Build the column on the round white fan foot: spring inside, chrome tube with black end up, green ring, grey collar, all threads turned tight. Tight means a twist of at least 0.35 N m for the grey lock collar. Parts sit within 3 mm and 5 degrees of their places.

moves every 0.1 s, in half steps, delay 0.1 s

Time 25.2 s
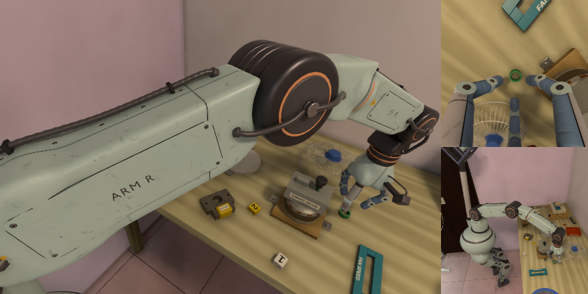C539 R591620349500600500406500534045t500469646i527515647m474515647e515531314

hold
R498514497
R497528495
R500534496
R501532497
R500530500
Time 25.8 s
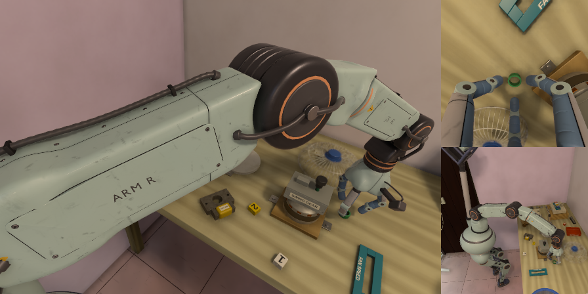C539 R590625348500600500406500534045t500469646i527515647m474515647e516533314

R500524500
R500512500
hold
hold
R500500500t500505500i495497500m504497500
hold
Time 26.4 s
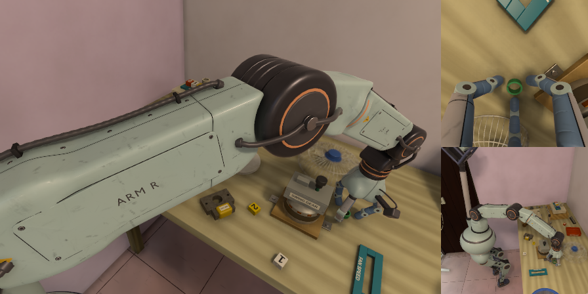C539 R590630348500600500406500534045t500469646i527515647m474515647e517536315

Rt500505500
Rt500505500i495497500m504498500
Rt500505500i495497500m504498500
Rt500505500i495497500m504498500
Rt500505500i495497500m504498500
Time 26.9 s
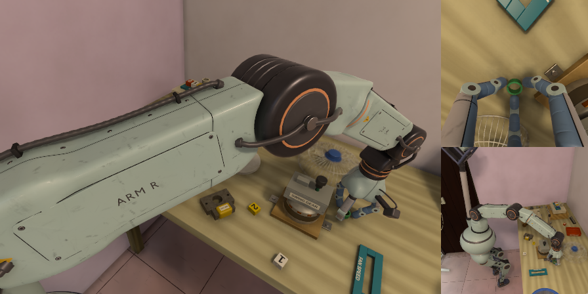C539 R590630348500600500406500534033t500476646i521512647m478512647e517536315

Rt500505500i495497500m504498500
Rt500499500i499500500m504497500
Rt500503498i494497497m505497498
Rt500508496i489494494m510494495
Rt500511496i487492493m511494494
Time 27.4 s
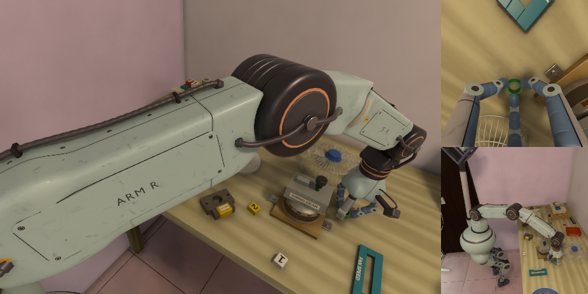C539 R590630348500600500406500534025t500479647i517510647m482510647e517535315

R500498500t500508497i490494495m509495495
R500482500
R500460500
R500436500
R498416501
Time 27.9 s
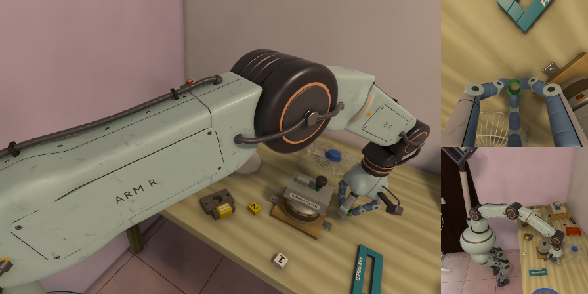C539 R590626348500600500406500534023t500481646i516509647m483510646e516533314

R495404503
R490402506
R475406516
R457416530
R441430545
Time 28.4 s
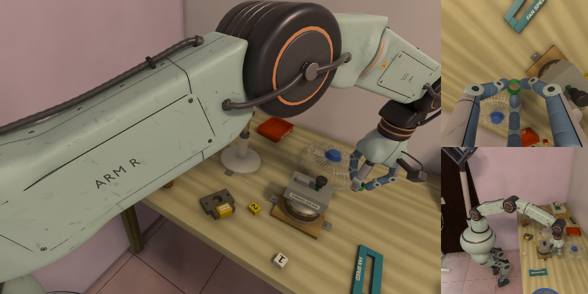C539 R588601350500600500406500534023t500481646i516509647m483510646e511520313

R429446553
R424460556
R422462557
R421464558
R422464557
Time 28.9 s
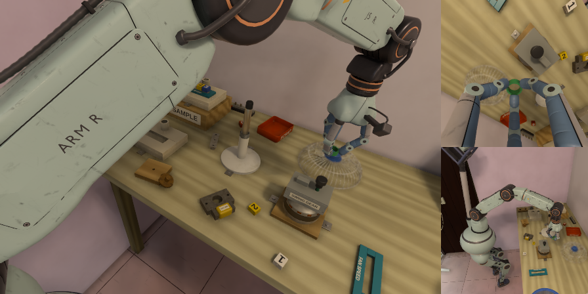C539 R569587364501600500406500534023t500481646i516509647m483510646e497505318

R422464560
R422464557
R422464557
R421464558
R422464557
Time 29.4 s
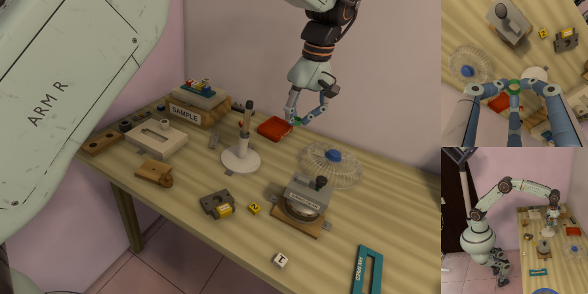C539 R548577379501600500406501534023t500481646i516509647m483510646e484496322

R424464559i491493495m509496496
R426466555
R433468550
R447476539
R463484528
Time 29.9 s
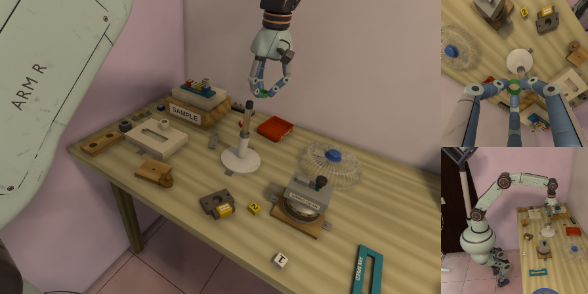C539 R527567394501600500406501534023t500481646i517509647m483510646e473493326

R483492514
hold
hold
hold
R500516500i490494495m508494496
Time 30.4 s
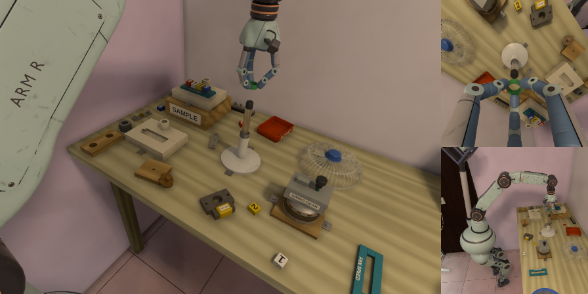C539 R522565398500600500406500534023t500481646i517509647m483510646e471493327

R500532500
R500540500
R501536502
R500530500
R500522500
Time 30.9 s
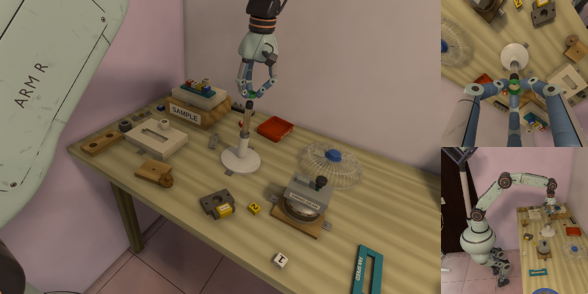C539 R522573398500600500406500534023t500481646i516509647m483510646e472494328

R500518500
R500518500
R500524500
R500534500
R500554500
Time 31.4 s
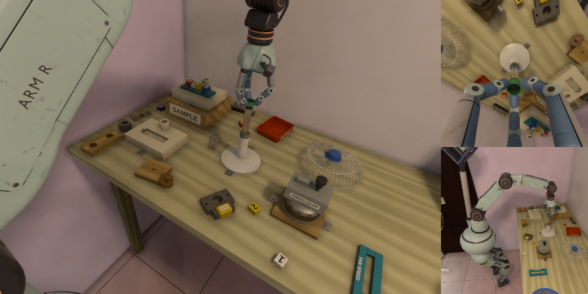C539 R522579398500600500406500534023t500481646i516509647m483510646e472495329

R500572500
R499582498
R501578497
R501558497
R500532500t500509496i490493495m510495495
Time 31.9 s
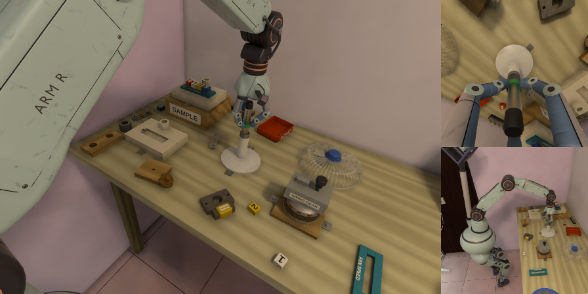C539 R522597397500600500406500534023t500481646i516509647m483510646e475500333

Rt500508497i491494496m509495496
R500504500
R500500500m508495496
Ri491494495
hold
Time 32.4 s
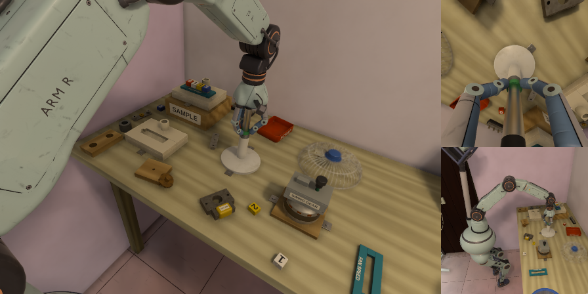C539 R522602397500600500406500534023t500481646i517509647m483510646e475502334

Rt500506497i493495496m506496497
Rt500502499i498498499m502499499
Rt500499500i501501500m499501500
Rt500497500i503502500m497502500
Rt500495500i504503500m496502500
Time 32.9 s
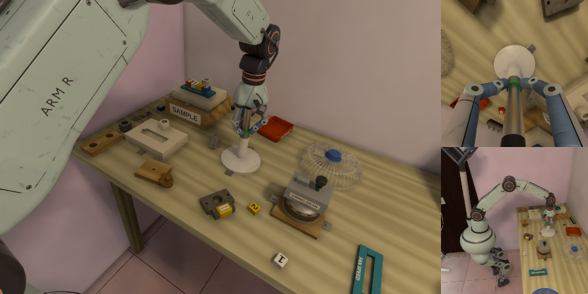C539 R522602397500600500406500534025t500480646i517510647m482510646e475502334

Rt500483500i516509500m485508500
Ri514508500m487507500
Rt500489500i511506500m490506500
hold
Ri501501500
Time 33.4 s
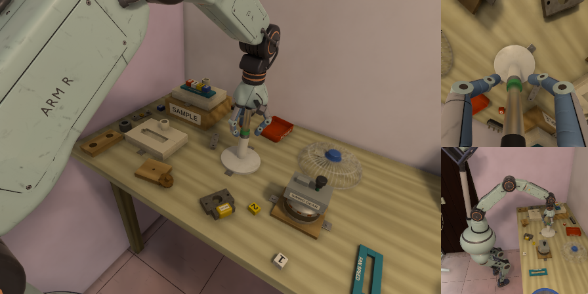C539 R522602397500600500406500534057t500463647i531518647m469518646e475502334

hold
R500498500
R500494500
R500478500
R500456500
R499428498
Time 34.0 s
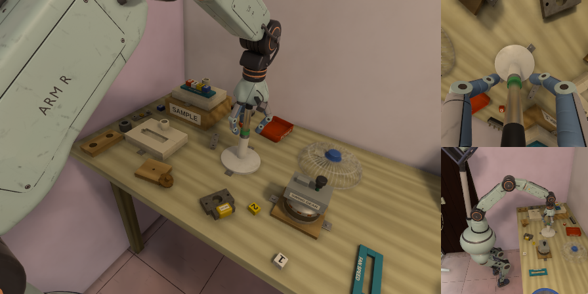C539 R522598397500600500406500534059t500463647i532519647m468519646e475501333

R499406498
R500400500
R497408502
R481428507499504503500
R458452513
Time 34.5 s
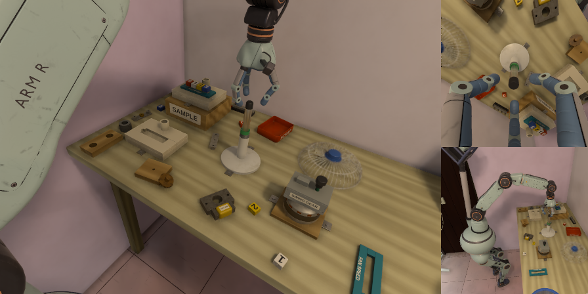C539 R521574398500600500406500534059t500463647i532519647m468519646e472494328

R436484522501504502500
R420508527501506502500
R406522532499508503500
R398524534500508504500
R398524534502506503500
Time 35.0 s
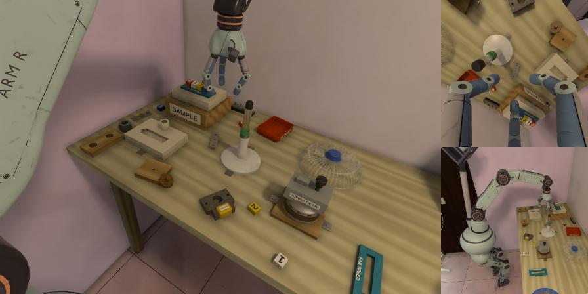C539 R504573403499600500408499539059t500463647i532519647m468519646e464491328

R396526534502506503500
R396526534502508503500
R397524535500508504500
R397524535500508504500
R396526534502508503500
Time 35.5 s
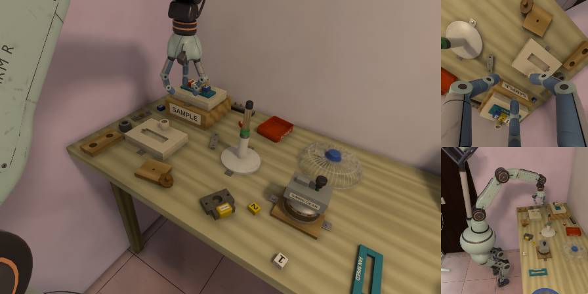C539 R472580413496600501411496546059t500463647i532519647m468519646e454490332

R397524533502506503500
R394524535502506503500
R395524536502508503500
R397528535502508503500
R402532532502506503500
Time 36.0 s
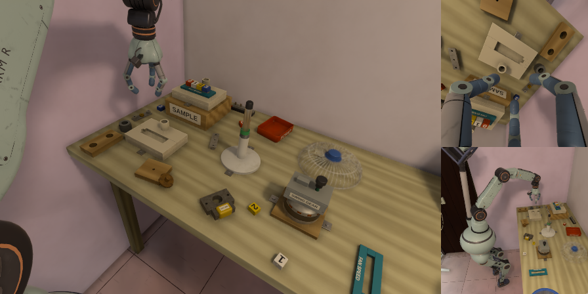C539 R444587422494600503415494552059t500463647i532519647m468519646e443494338

R402540532502506503500
R412558530502508503500
R428574525502508503500
R449588516502506503500
R470590509501506502500
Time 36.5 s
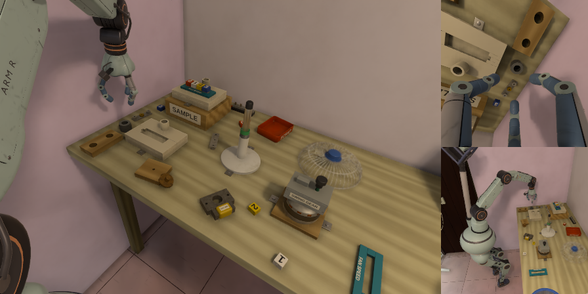C539 R421602430493600504419491557059t500463647i532519647m468519646e434504346

R486574504
R494552502
R499526498
hold
hold
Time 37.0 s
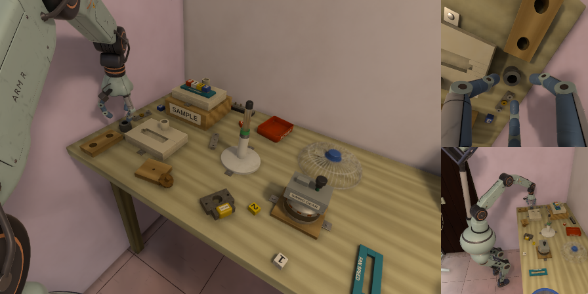C539 R418617430492600505420491559059t500463647i532519647m468519646e431512351

hold
R502518503
R504536507
R503540505
R501534502
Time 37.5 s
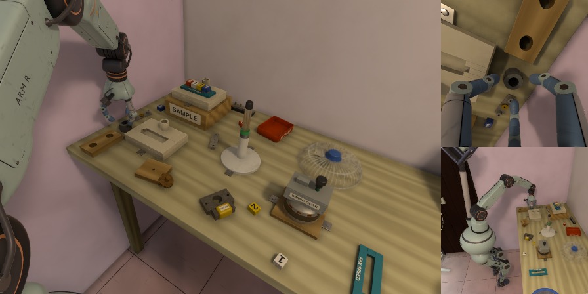C539 R418622431492600505420491559059t500463647i532519647m468519646e431515353

R500530500
R500526500
R500514500
hold
hold
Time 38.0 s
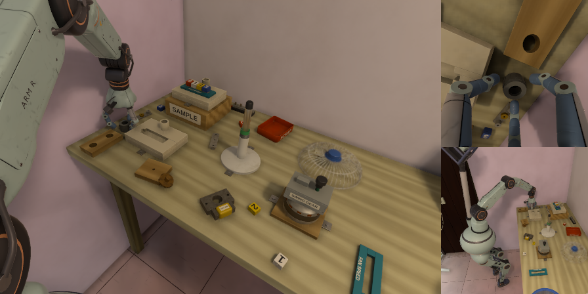C539 R419628431492600505420491559059t500463647i532519647m468519646e431519355

R500500500t500505500i495497500m504498500
hold
Rt500505500m504498500
Rt500505500i495497500m504498500
Rt500505500i495497500m504498500
Rt500505500m504498500
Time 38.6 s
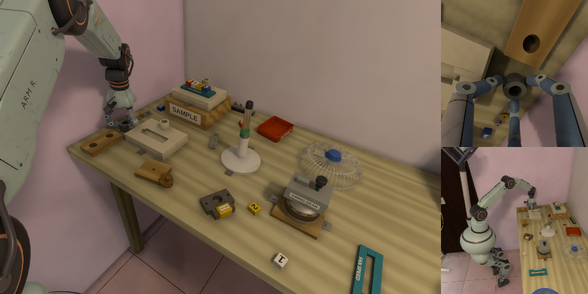C539 R419628431492600505420491559046t500470647i526515647m472516646e431519355

Rt500505500i495497500m504498500
Rt500505500i495497500m504497500
Rt500500499i499499500m504497500
Rt500503499i496497498m503498499
Rt500509497i489493495m510494496
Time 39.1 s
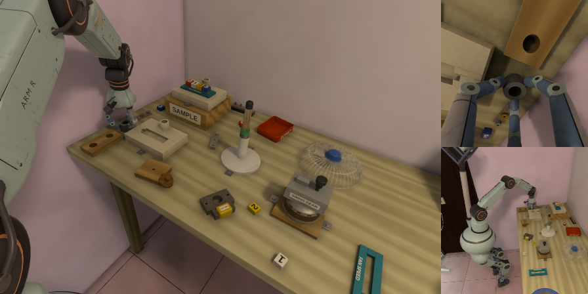C539 R419628431492600505420491559038t500473647i523514647m476514647e431519355

Rt500515494i482489491m516491492
R500498500t500512495i486492493m513493494
R500482500t500511496
R500460500500496500500i487491494
R500434500500488500500
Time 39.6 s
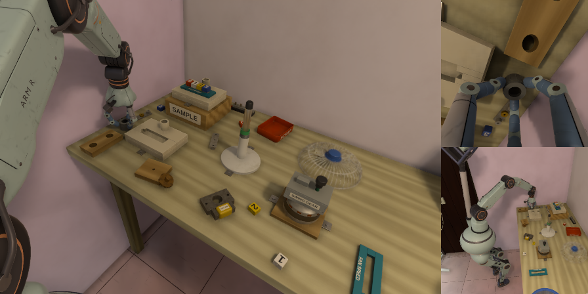C539 R419625431492600505420491559035t500475646i521513646m477513646e431518354

R500414500500480500500
R506402498500474500500
R514400496500472500500
R533406488498472501500t500512496i486491494m513493495
R553416483498472501500t500511496i487492494
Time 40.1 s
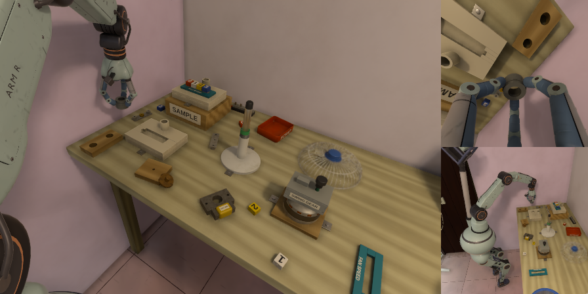C539 R421601430491600503409490540035t500475646i522513646m477513646e433507348

R573436477500474500500t500513495i485491493m514492494
R586454471499474498500t500514494i483489492m516491493
R594464468499472498500t500511496i487491495m512493495
R594468468499472498500t500512495i485490493m514492494
R595468470500472500500t500514495i483489492m516491493
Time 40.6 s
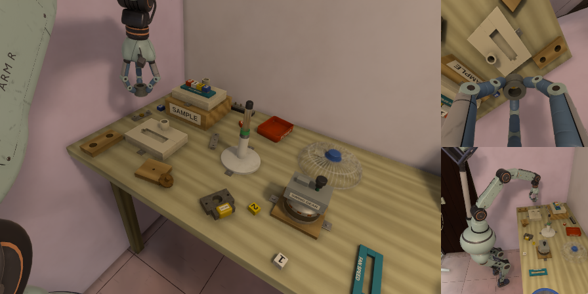C539 R442586423490600501402490516035t500475646i522513646m477513646e442497341

R595470470500472500500t500515493i481488490m518490491
R597468469499472498500t500514495i483489492m516491493
R594468468499474498500t500515494i482488491m518490492
R594468468499474498500t500513495i484489492m515492493
R594470468499472498500t500511496i486490494m513493495
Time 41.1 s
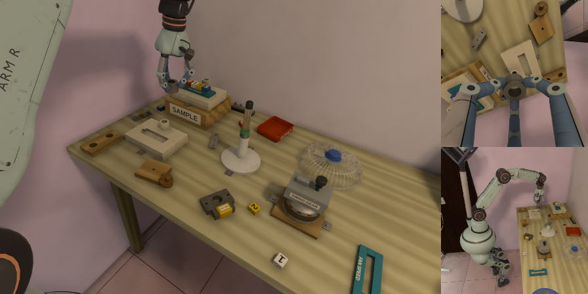C539 R468577415490600499401490490035t500475646i522513646m477513646e452493335

R594470468499472498500i487491494m512494495
R594468468499474498500m513493494
R595468470499474498500m512494495
R595470470499472498500
R595470470499472498500
